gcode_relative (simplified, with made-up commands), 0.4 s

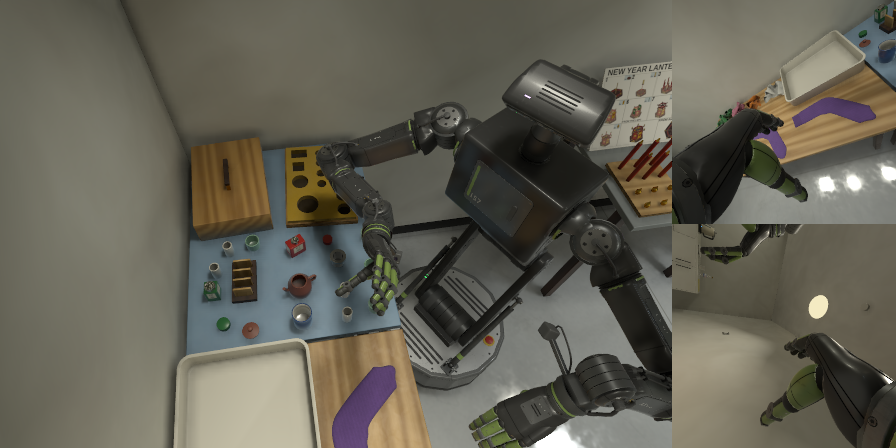R 537 21 461, 97 24 -8, -15 80 58, 96, tips 15 -12 123, 21 106 124, 4 106 125, -13 107 122, -28 104 102. L 436 338 343, -1 1 -100, -96 29 1, 96, tips 15 12 123, 21 -106 124, 4 -106 125, -13 -107 122, -28 -104 102. Base. Camera 773 257 1236, -33 -43 -84, -80 60 0

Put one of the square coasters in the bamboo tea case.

T1 G91 G1 X6.3 Y-48.4 Z-123.4 A12.7 B37.7 C-9.0 S96.0
